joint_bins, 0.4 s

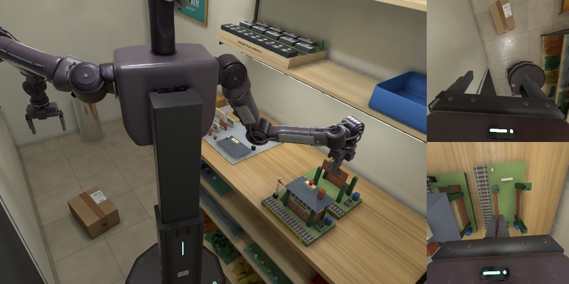R joints 0 26 129 86 -44 -113 -103, -111 -656 158, 1 0 -100, 32 -95 1, 4. L joints -49 121 12 95 -48 17 119, 436 461 174, 0 0 -100, 0 -100 0, 110. Torso joints 860. Base. Camera -814 142 941, 76 -28 -59, -31 -95 5

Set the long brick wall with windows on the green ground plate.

125 123 123 129 142 133 119 0 128 128 128 128 128 128 128 255 128 128 128 128
